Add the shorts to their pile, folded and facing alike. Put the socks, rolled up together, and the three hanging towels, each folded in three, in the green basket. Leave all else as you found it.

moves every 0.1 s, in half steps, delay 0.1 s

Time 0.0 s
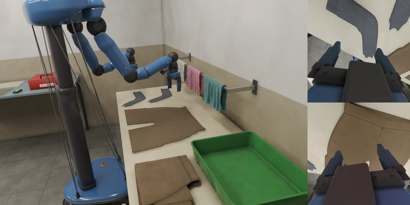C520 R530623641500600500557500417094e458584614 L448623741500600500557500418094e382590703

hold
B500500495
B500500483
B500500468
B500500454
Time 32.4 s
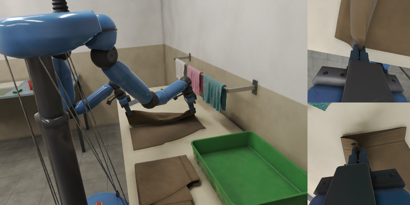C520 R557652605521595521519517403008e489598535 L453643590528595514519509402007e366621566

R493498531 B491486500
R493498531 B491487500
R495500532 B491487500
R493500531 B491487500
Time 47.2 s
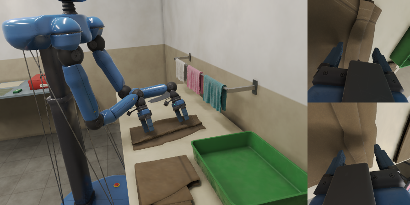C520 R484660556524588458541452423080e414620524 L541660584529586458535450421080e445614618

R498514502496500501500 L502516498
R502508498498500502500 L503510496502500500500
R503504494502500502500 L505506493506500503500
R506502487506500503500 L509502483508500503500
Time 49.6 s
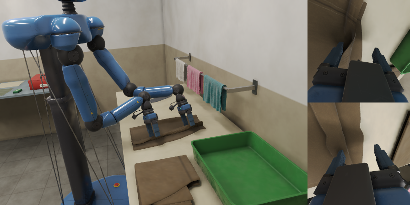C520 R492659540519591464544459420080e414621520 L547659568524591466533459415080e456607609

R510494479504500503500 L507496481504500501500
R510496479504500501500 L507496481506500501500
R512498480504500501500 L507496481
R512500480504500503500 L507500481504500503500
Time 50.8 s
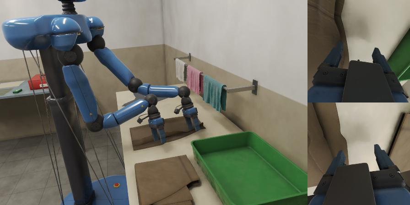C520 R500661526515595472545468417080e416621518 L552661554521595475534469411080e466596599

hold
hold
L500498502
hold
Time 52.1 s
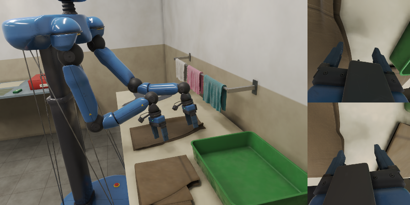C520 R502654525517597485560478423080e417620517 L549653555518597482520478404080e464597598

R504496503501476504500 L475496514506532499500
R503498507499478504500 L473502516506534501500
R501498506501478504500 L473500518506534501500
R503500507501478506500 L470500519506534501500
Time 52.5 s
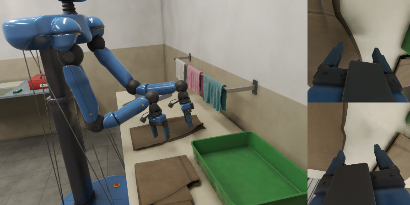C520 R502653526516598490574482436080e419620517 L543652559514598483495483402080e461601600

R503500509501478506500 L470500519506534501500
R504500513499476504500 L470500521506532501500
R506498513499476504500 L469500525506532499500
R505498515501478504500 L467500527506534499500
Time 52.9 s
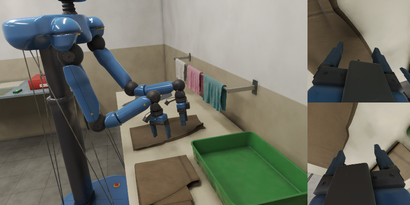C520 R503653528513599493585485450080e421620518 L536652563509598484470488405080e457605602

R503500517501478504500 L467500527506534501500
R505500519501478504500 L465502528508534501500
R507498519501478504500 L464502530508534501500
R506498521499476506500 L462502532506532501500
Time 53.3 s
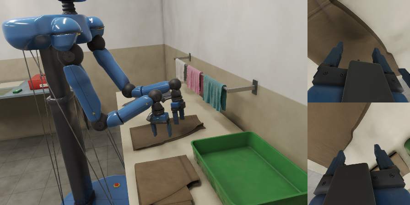C520 R504653532511599496593489465080e424619519 L529652570506599487447492416080e451609605

R504500525499476506500 L462500534506532499500
R505500527501478504500 L461500536506534499500
R505500529501478504500 L461500538506534501500
R505498531501478504500 L459502540506532501500
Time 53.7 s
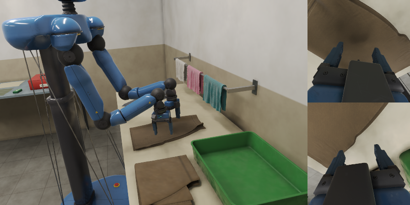C520 R506653537507600498598493482080e428618521 L520652577503599490427496432080e445613609

R504498533501478504500 L456502541506532501500
R504500535501478504500 L456502543506534501500
R503500539499476504500 L456502545506534501500
R505498541499476504500 L453502547508532499500
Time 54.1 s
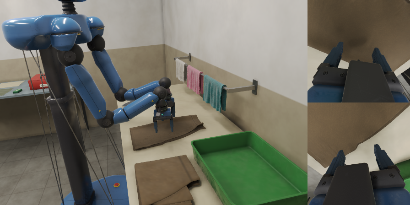C520 R507653545504600499600496499080e432617523 L511653587501600494412498453080e436617613

R503498543501478506500 L453502551508532499500
R502498547501478506500 L452502553506534501500
R501500543501480504500 L458502545506530501500
R502500525 L476500524504516501500
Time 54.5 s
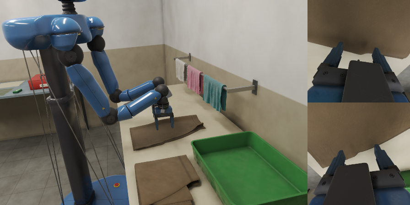C520 R507653555500600499599500517080e436615527 L501653598501600499403500476080e426620617

L493500505
hold
R500500498500500500500
hold
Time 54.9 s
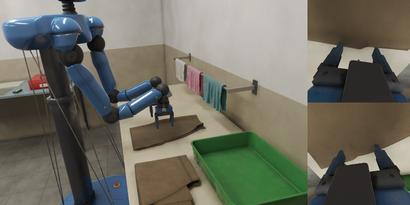C520 R508653557500600500598500519080e436615528 L499653599500600500402500480080e425620618

hold
R501512496 L500512500
R502530490 L503530496
R502540488 L503542494
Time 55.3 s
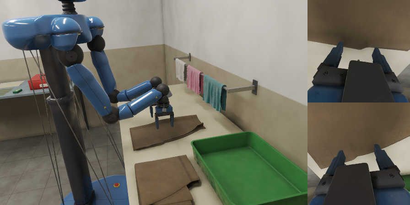C520 R508655556500600500598501519080e436615527 L499655599500600500402500480080e425620618

R504542489 L501542492
R504542489500498498500 L501542492
R502542488 L503540494
R501528492 L503528496
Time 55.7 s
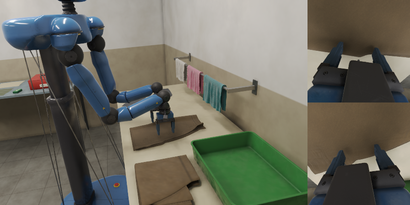C520 R509665553500600500598500520080e434616526 L500665598500600500402500480080e424620618

R501510496
hold
R500500500
hold
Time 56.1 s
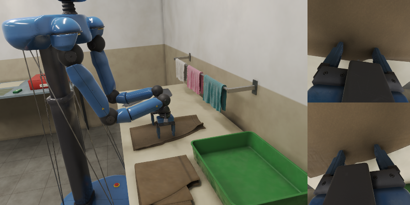C520 R509667553500600500598500520080e434616525 L500667597500600500402500480080e423620618

R500502500 L500502502
R500504500 L500506500
R500506500 L500506500
R500508500 L500506500
R500508500 L500506500
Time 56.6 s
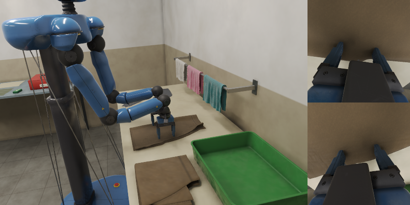C520 R509668553500600500598500520080e434616525 L500668598500600500402500480080e423620618

R500508500 L498506500
R498508500 L498506500
R498508500500500500488 L500508500500500500488
hold
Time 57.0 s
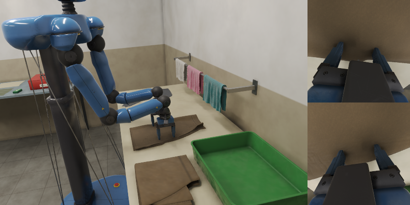C520 R509669553501600500598500520080e434616525 L500669597500600500402500480079e423620618

R500508500
hold
hold
hold
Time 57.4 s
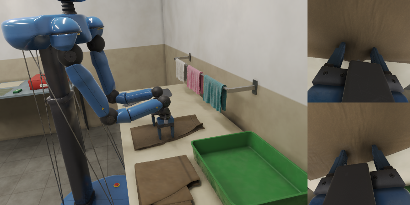C520 R509669553500600500598500520068e434616525 L500669597500600500402500480068e423620618

R498508500500500500488 L500508500500500500488
hold
R500510500500500500490 L500506502500500500490
R500510500500500502490 L500506502500500500490
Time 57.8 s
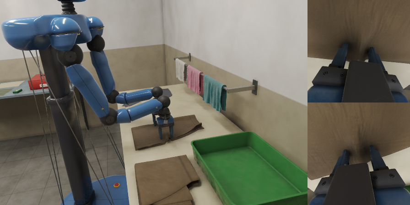C520 R509669553501600500598499520050e434616525 L500669597500600500402500480050e423620618

R500508498500500502497 L500506500500500502497
L500508500
hold
hold
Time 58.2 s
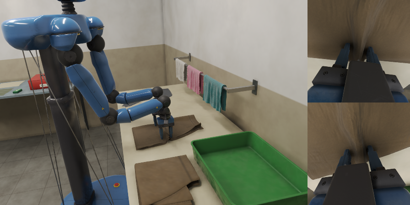C520 R509669553500600500598500520044e434616525 L500670597500600500402500480044e423620618

R498510500500500500490 L500506500502500500490
R498510500500500500490 L500506500502500500490
R498508500500500500497 L500508500500500500497
hold
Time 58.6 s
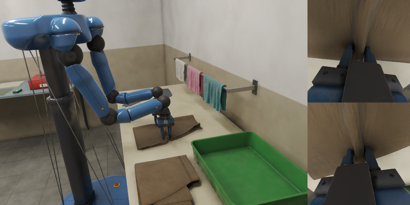C520 R509669553501600500598499520032e434616525 L500669597500600500402500480032e423620618

R500510500500500502490 L500508502500500500490
R500510500500500502490 L500508502500500500490
R498510498500500502497 L500508502500500502497
hold
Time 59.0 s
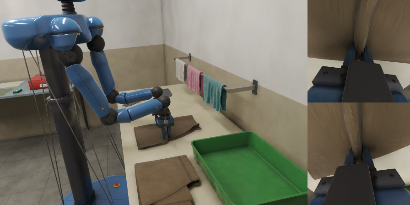C520 R509669553501600500598499520021e434616525 L500669597501600500402501480021e423620618

R498510498500502502490 L502508500500500500490
R498510498500502502490 L500508500500500500490
R498508500500500502493 L500510500500500502492
R498510500500500502493 L500508500502500502492
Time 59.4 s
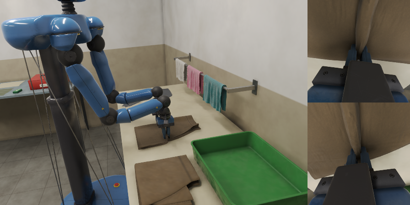C520 R509669553501600500598499520014e434616525 L500669597501600500402500480016e423620618

R498510500500500502493 L500508500502500500492
R498508500500500502493
R498510500500500502493
hold
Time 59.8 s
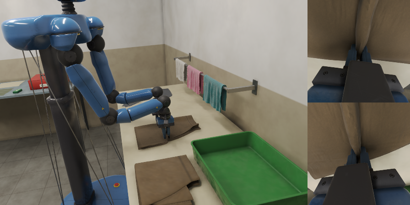C520 R509669553501600500598499520013e434616525 L500669597500600500402501480016e423620618

R496508497
L500508502500500502492
R498510500 L500506502500500502492
L500508500500500500493
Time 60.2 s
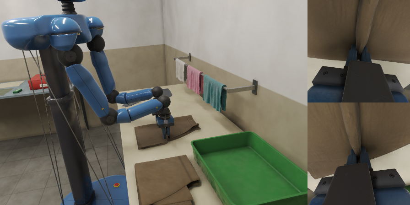C520 R509669553501600500598499520013e434616525 L500669597500600500402500480015e424620618

hold
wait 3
R498508500 L500506500
R498502500e496494499 L500500502e498494502
R498490500e496482499 L500488502e498482502
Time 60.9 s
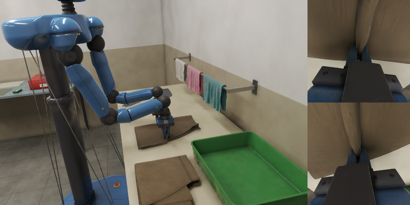C520 R509669553500600500598500520013e434615525 L500669597500600500402500480015e423620618

R498474500e498468500 L500474500e498468500
R498460500e498460500 L498460500e500460500
R498448500e500458500 L498450500e502458500
R498450500e500460500 L498450500e502460500
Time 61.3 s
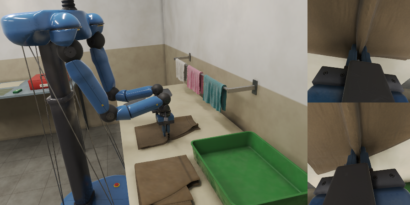C520 R509663553500600500598500520013e434607525 L500662598500600500402500480014e423612618

R500456500e500460500 L500456500e502460500
R502462500e500460500 L502460500e500460500
R502460500e500460500 L502460500e500460500
R500462500e498460500 L500462500e500460500
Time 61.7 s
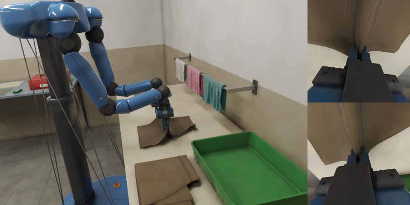C520 R509653553500600500598500520013e434599525 L500652598500600500402500480014e423603618

R498462500e498460500 L498462500e500460500
R498460500e498460500 L498460500e500460500
R500458500e498460500 L500458500e500460500
R500460500e500460500 L500460500e500460500
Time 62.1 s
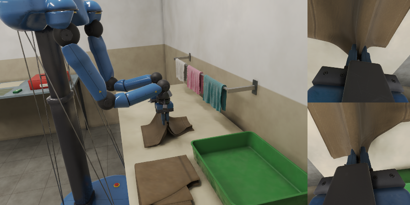C520 R509644553500600500598500520013e434590525 L500644597500600500402500480014e423594618

R500460500e498460500 L500460500e500460500
R500460500e498460500 L500460500e500460500
R500460500e498460500 L498460500e500460500
R500462500e498460500 L498462500e500460500
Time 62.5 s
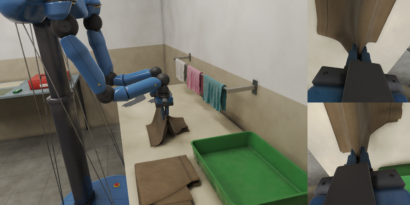C520 R509635553500600500598500520013e434581525 L500635597500600500402500480014e423585618

R500468500e498460500 L500468500e500460500
R498478500e498468500 L500478500e500466500
hold
R500498500
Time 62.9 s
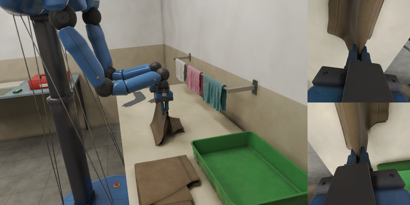C520 R509629553500600500598500520013e434574525 L500629597500600500402500480014e423579618

hold
hold
hold
hold
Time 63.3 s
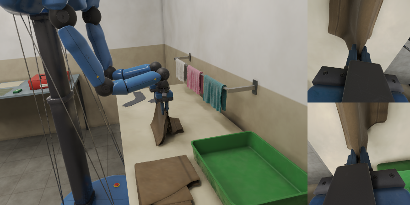C520 R509629553500600500598500520013e434575525 L500629597500600500402500480014e423579618

hold
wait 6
R500494500500500498500 L500494500
R504476501501500494500 L504476501501502496500
R510456502502500490500 L510456504501502492500
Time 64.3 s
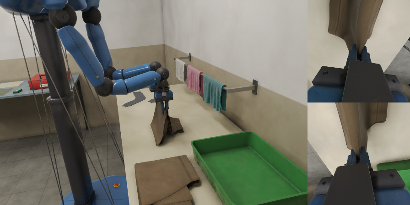C520 R509627553502600500598498520013e433575525 L500627597501600500402501480014e423579618

R512446502502500490500 L511446504502500490500
R514446502502500490500 L514446502502500488500
R516446503502500490500 L514448502502500488500
R516446503502500488500 L516448503502500488500
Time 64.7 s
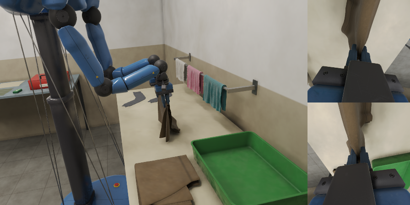C520 R512616553510599502598490520013e433575525 L503616598510600502402510481014e423579618

R518446503502500488500 L518446503502500488500
R518448503502500486500 L518446503502500488500
R518446503502500486500 L518448503504500487500
R517446505502500486500 L517448505505500485500
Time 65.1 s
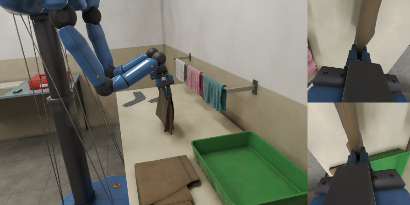C520 R516604554520598504596480519011e434574526 L507604599519598504404520481014e426578617

R519446505503500484495 L520446503503500484500
R520450503502500486495 L520450503502500486500
R512470502501500492495 L512468502
R504490501
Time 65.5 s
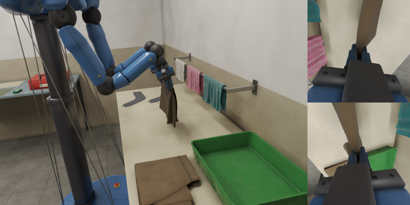C520 R520595555529596505594471519010e436574527 L511595600528596505406529481014e428578616

hold
hold
hold
hold
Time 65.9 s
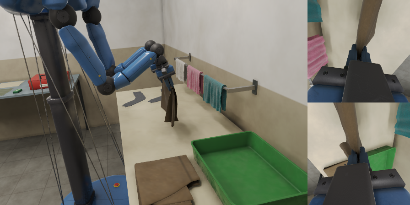C520 R520594555529596505594471519010e436574527 L511595600528596505406529481014e428578616

hold
hold
hold
R498498498
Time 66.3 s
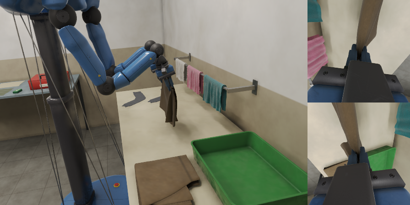C520 R520595555529596505594471519010e436574527 L511595600528596505406529481014e428578616

hold
hold
hold
hold
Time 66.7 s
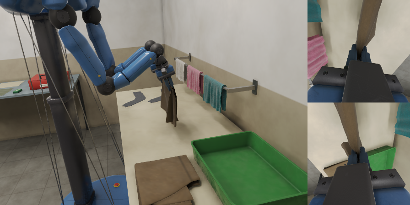C520 R520594555529596505594471519010e436574526 L511595600528596505406529481014e428578616

hold
hold
hold
hold
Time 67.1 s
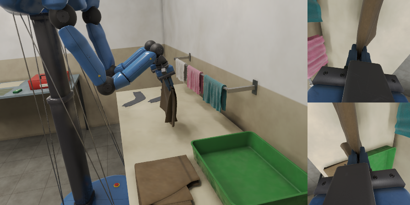C520 R520594555529596505594471519010e436574526 L511595600528596505406529481014e428578616

hold
hold
hold
hold
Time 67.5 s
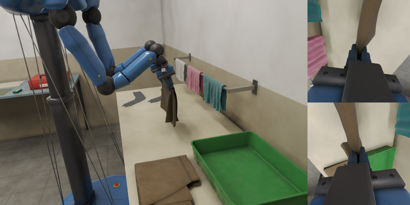C520 R520594555529596505594471519010e436574526 L511595600528596505406529481014e428578616

hold
hold
hold
hold
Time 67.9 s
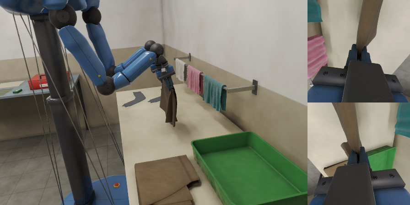C520 R520594555529596505594471519010e436574526 L511595600528596505406529481014e428578616

hold
hold
hold
hold
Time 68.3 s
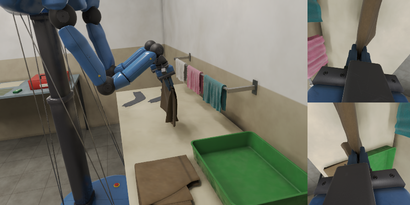C520 R520594555529596505594471519010e436574526 L511595600528596505406529481014e428578616

hold
hold
hold
hold
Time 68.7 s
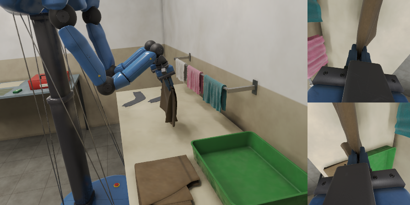C520 R520594555529596505594471519010e436574526 L511595600528596505406529481014e428578616

hold
hold
hold
hold
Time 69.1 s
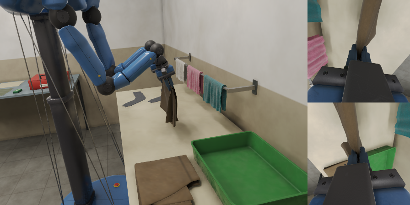C520 R520594555529596505594471519010e436574526 L511595600528596505406529481014e428578616

hold
hold
hold
hold
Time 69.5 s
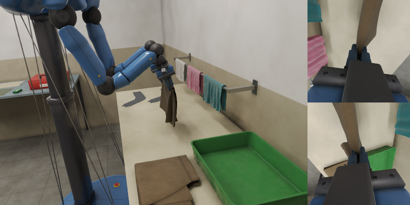C520 R520594555529596505594471519010e436574526 L511595600528596505406529481014e428578616

B500499500
B500495500
B499489500
B499482500
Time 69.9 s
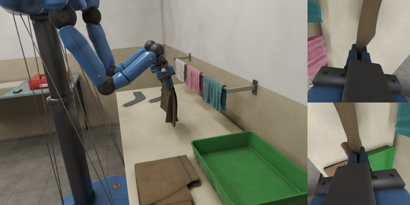C520 R520594553529596505594471519010e436574524 L511595598528596505406528481014e428578614

B498476500
B498470500
B498464500
B498459500
